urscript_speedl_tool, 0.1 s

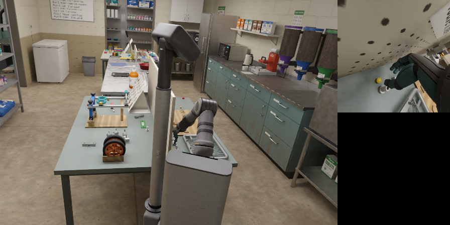R 84 761 1360, 0 100 0, -65 0 76, 28, tips 13 19 104, 17 59 105, 3 59 105. Base. Camera 831, 3 38 92, 100 -8 0

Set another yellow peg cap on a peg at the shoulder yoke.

speedl(in_tool([0.003, -0.008, 0.053, 0.00, 0.00, 0.00]), a=5)
rq_move(168)
set_thumb([0.000, 0.000, 0.000])
set_index([0.000, 0.000, 0.000])
set_middle([0.000, 0.000, 0.000])
set_base([0.000, 0.000, 0.00])
